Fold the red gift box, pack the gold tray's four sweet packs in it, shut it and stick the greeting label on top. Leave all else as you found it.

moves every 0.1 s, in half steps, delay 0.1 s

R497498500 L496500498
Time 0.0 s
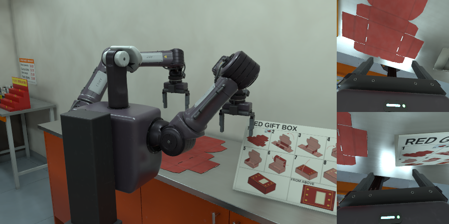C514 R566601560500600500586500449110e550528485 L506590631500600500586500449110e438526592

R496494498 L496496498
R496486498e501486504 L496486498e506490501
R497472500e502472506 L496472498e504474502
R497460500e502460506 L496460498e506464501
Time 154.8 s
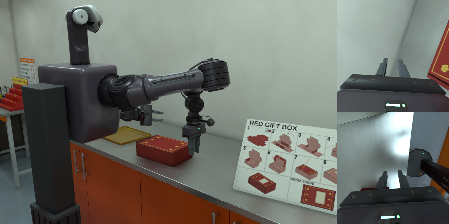C514 R525627574500600500437500422030e534534505 L489612680581522554497594465030e362566661

hold
hold
B502496495
B505486483
B510473467
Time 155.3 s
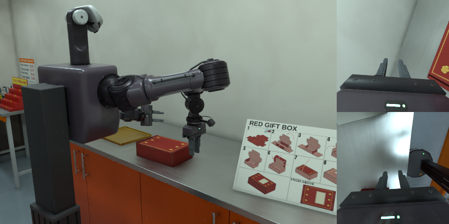C514 R525627573500600500437500423030e535534504 L490612680581522554497594465030e364566662

B514461453
B516452443
B518446435
R496498495500500500500 B518443432
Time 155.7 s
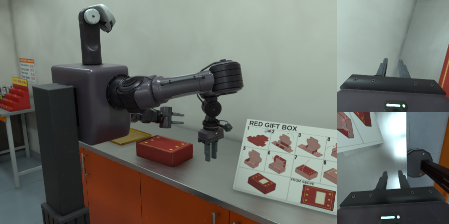C514 R544627552500600500427500432030e544534481 L523613662588522542493594466030e396566660

B518444433
R491494500 B517448437
B515455444
B512464456
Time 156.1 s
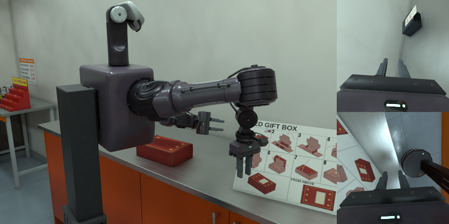C514 R567627513500600500415500448030e553534445 L569612625594522524486594468030e443566650

B509475470
B504488486
hold
hold
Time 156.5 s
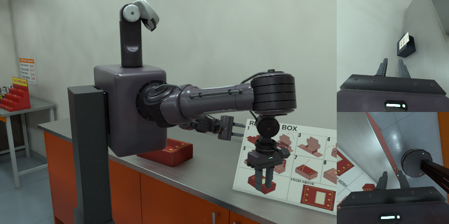C514 R576627492500600501410500456030e554534427 L589612603596522515483594470030e465566642

hold
hold
hold
hold
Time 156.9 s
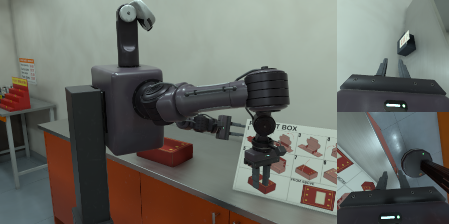C514 R574627495500600500410500456030e554534427 L586613606596522515483594470030e465566642

hold
hold
hold
L534522492
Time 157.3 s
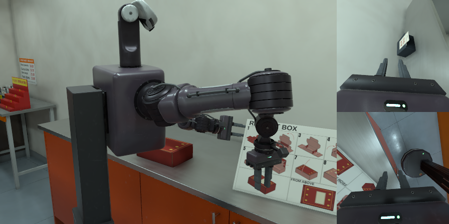C514 R575627493500600500410500456030e554534427 L587612605596522515483594470030e465566642

L573546481
L590556476
L588554476
L585552477501500498500e579536437
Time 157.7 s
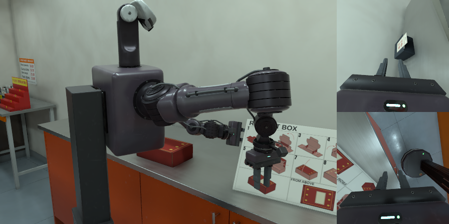C514 R575627494500600500410500456030e554534427 L600621602596522515483594470030e477572635

L574548478
L544528487
hold
hold
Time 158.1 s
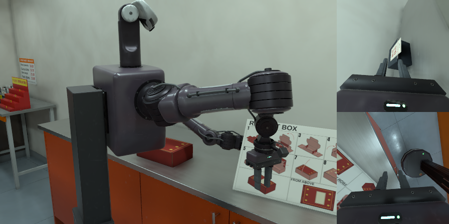C514 R575627493500600500410500456030e554534427 L616631598597521515484594470030e490579624

L496498501
L500500500
L512510495
L521518492
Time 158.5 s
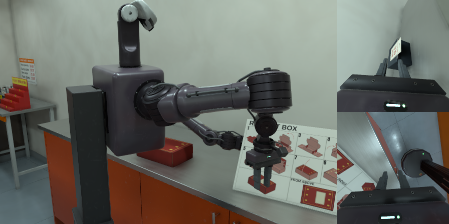C514 R575627494500600500410500456030e554534427 L616631598597521515484594470030e490579623

L526522491
L526520491
L528512490
L531504489
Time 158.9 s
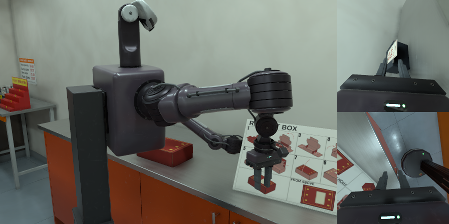C514 R575627493500600500410500456030e554534427 L622635596597521515484594470030e495582617

L531498489
L526494490
L515494492
hold
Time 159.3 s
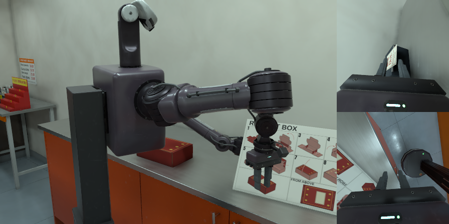C514 R575627493500600500410500456030e554534427 L630636593597521515484594470030e500584610

hold
hold
hold
hold
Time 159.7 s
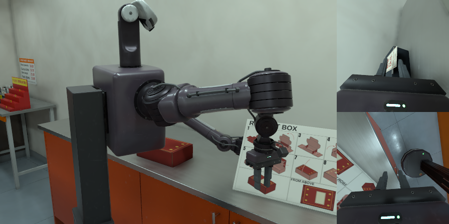C514 R575627494500600500410500456030e554534427 L631636593597521515484594470030e500584609

L497496501
L497496503
L497496503
hold
hold
L497498501500500500470
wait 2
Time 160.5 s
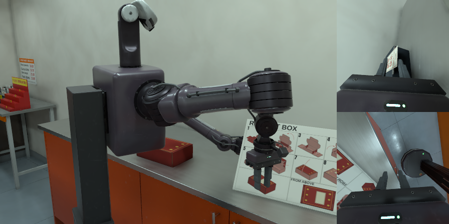C514 R575627494500600500410500456030e554534427 L631636593597521515484594470030e500584609

hold
hold
hold
hold
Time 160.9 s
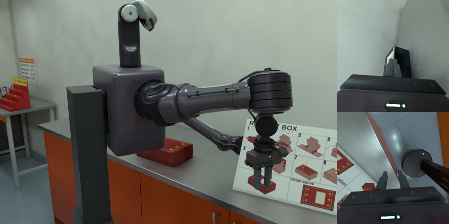C514 R575627494500600500410500456030e554534427 L631635593597521515484594470000e500584609

hold
hold
hold
L496486501
L494472500
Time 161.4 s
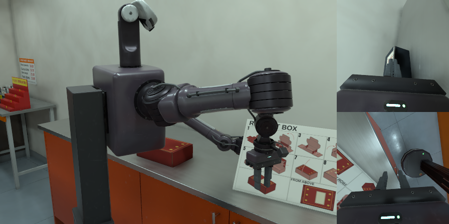C514 R575627494500600500410500456030e554534427 L631635593597522515484594470000e500584609

L491454501
L484446505e492470531
L465442518e478464550
L443446526500504500500
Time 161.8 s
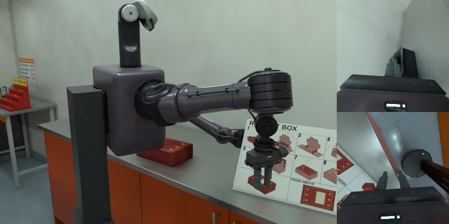C514 R575627493500600500410500456030e554534427 L629626594597521515484594470000e499579615

L419458522496528505500
L401468514491554510500
L389474513490564511500
L383478511490568511500e405442560
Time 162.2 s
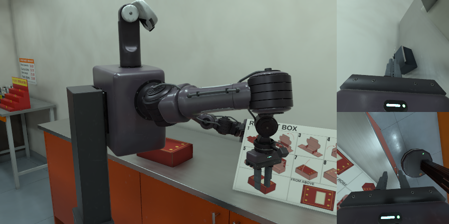C514 R575627494500600500410500456030e554534427 L610617598596526489472592472000e483570633

L382480508490568511500e420446541
L388480508490562511500
L429486505493538508500
L474496502497516503500
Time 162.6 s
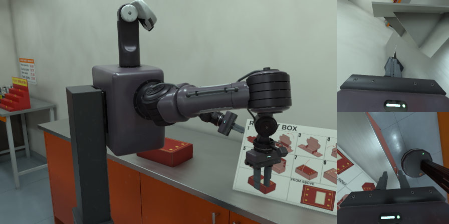C514 R575627494500600500410500456030e554534427 L587613601579531447454587483000e463558644

hold
hold
hold
hold
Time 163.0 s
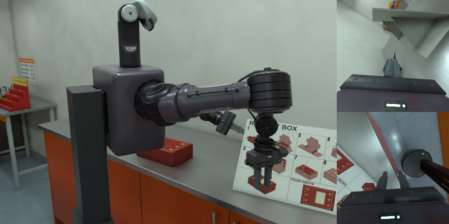C514 R575627494500600500410500456030e554534427 L586613601577531444453587484000e462558644

B499502503
B497508513
L496498501 B494518527
B490527542
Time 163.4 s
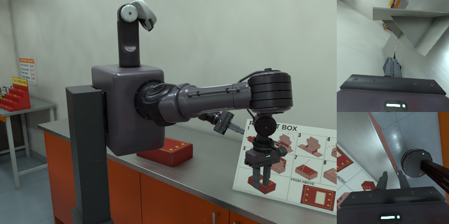C514 R574627497500600501411500454030e554534429 L582613605578532446453587483000e459558645

B486534554
B483540563
B482544568
L498496495500500500500 B481545572
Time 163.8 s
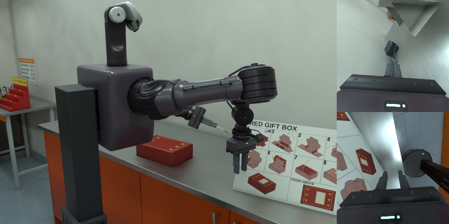C514 R561627531500600500421500439030e555534456 L551613638586531460457587475000e426557654

B481544572
B481543568
B484539561
B486533553
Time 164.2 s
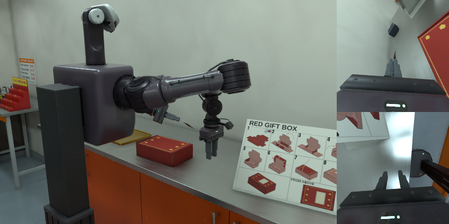C514 R538627566500600500435500424030e548534492 L506613668593531479463587466000e380557658

B490526542
B493518528
B497508514
hold
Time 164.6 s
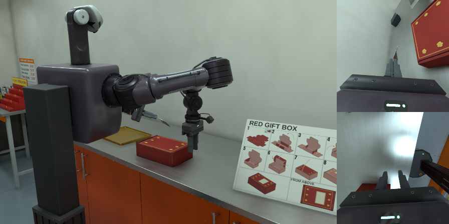C514 R523627582500600500444500417030e540534513 L479613681595531490468587462000e352558656

hold
hold
hold
hold
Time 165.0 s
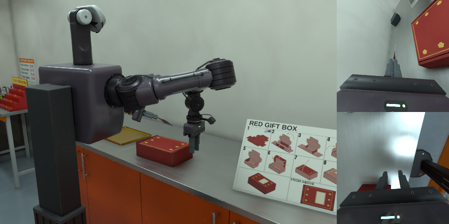C514 R525627582500600500444500417030e540534514 L481613680594532490467587463000e351558655

hold
hold
hold
hold
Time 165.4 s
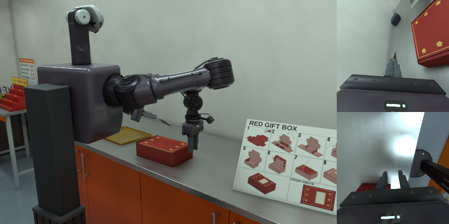C514 R524627582500600500444500417030e540534514 L480613680594531490467587462000e351558655

R485496540500502500500 L505502463
R465492583500506500500 L508506428
R457490601500506500500 L506510417
R457490601500506500500 L504510418
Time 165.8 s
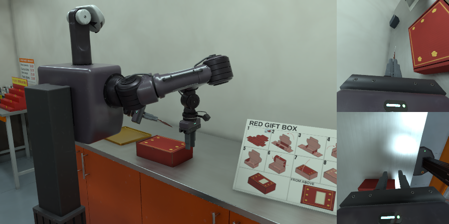C514 R520626594500600500442500419030e540532524 L482614670594532490467587462000e350558655

R458490600501506499500 L507508415
R461492597501506499500 L510508413501500499500
R461492594500506500500e458494600 L511510414e514510504
R461490597501506501500e451496595 L513514416
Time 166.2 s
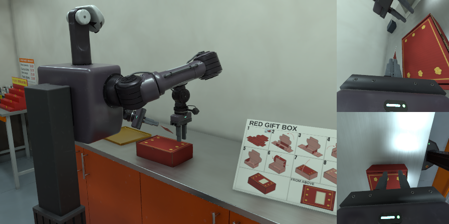C514 R511625616500600500438500421030e534530548 L483617652595531491468587463000e349561654

R462490599503506500500 L514514417500500500500
R466492590501506499500 L511514423499500501500
R476494554 L505508449
hold
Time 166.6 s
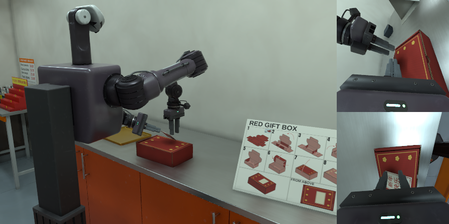C514 R503623637500600499435500424030e523530567 L486620636594531490467587462000e353564655

hold
hold
hold
hold
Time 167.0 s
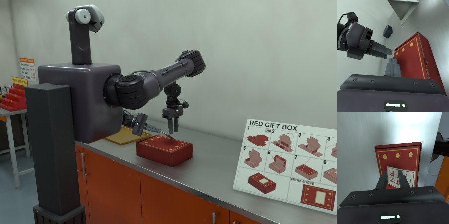C514 R503623637500600500435500424030e521530569 L486620635594532490467587462000e353564655

R501500499 L500500500
R504500499 L501500499
hold
R502500496
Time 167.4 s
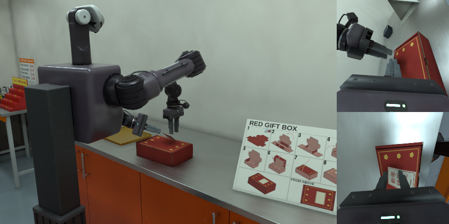C514 R504623637500600500435500424030e521530569 L486620635594531490467587462000e354565655

hold
hold
R490508504 L501514499
R481516509500502500500 L503530497
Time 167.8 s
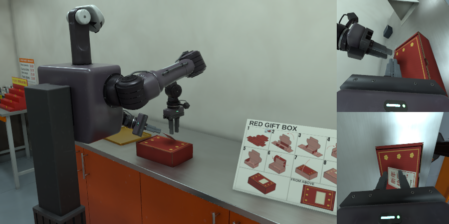C514 R504623637500600500435500424030e521530569 L486620635594531490467587462000e354565655

R480526513 L498536491
R481530515 L489532485
R484532509 L488528484
R488534505 L491528487
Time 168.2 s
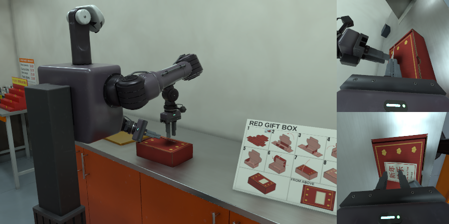C514 R499629641500600500434500425030e519533573 L486628634594532490467587462000e355568654

R494532503 L495524488
R497528500 L498520491e511508501
R499524499 L499514496e510502502
R500520497 L499508496
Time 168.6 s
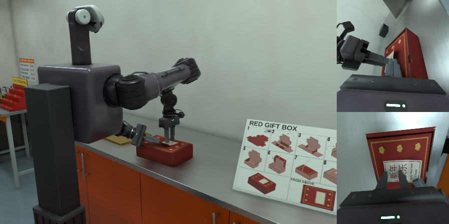C514 R498636642500600500434500425030e517537576 L484633632594532490467587462000e356571654

R502512496
hold
hold
L500496497500500500512
hold
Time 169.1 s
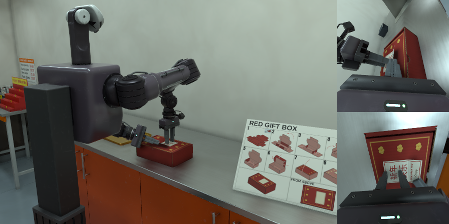C514 R498637642500600500434500425030e517538576 L484634632594532490467587462000e357571654

hold
hold
L497498497
hold
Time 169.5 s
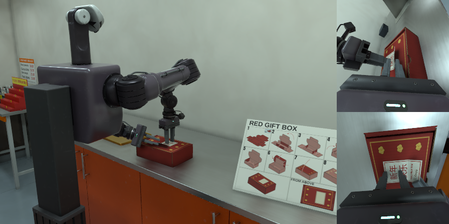C514 R498637642500600500434499425030e517538576 L484634632594531490467587462012e356571654

L495500494
L489498491
L480496483
L469494477
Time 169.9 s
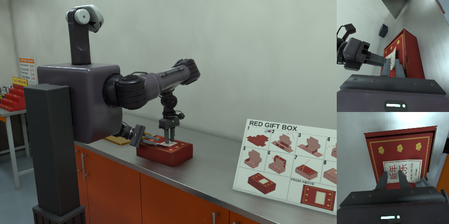C514 R498637642500600500434500425030e517538576 L482633631594531490467587462012e355571654

L470494479
L484496488
hold
hold
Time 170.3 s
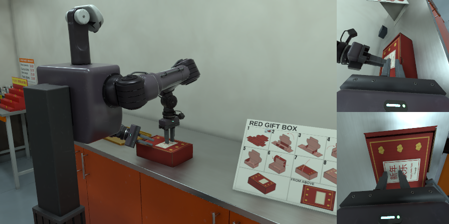C514 R498637642500600500434500425030e517539576 L477632627594532490467587462012e350570652

hold
hold
R499500493 L482482498500500500540
R495490488 L463464498500500500540
R484482477 L455460503500500500540
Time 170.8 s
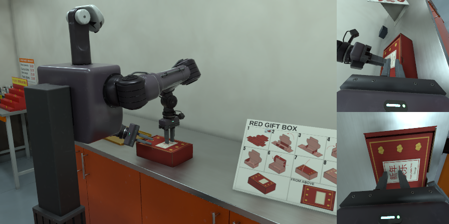C514 R498637641500600499434500425030e517538576 L475630628594532490467586462012e348569652

R471480465 L454462509501502499540
R467494460 L455464516501502499540
R473510465 L458466522500500500530
R484520477 L459470526
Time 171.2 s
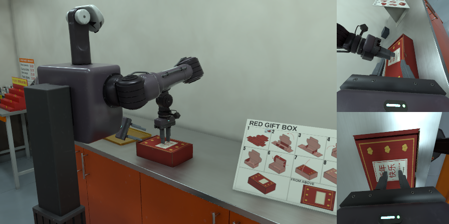C514 R492635635501600500434500425030e520536573 L465622631594531490467587463052e336562648

R492522488 L459470529
R497514494 L458470528
R499510496 L461472522
L477482513
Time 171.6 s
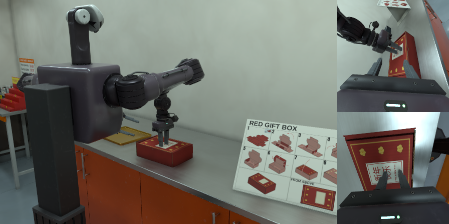C514 R490638633501600501434501425030e521538572 L455615637594531490467587462060e324556641

hold
hold
hold
hold
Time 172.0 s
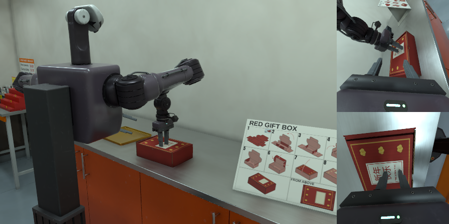C514 R490638633501600501434501425030e521538572 L453614638594531490467587462060e321555638

hold
R503472492499498501530
R508438485
R523426469
R537438448
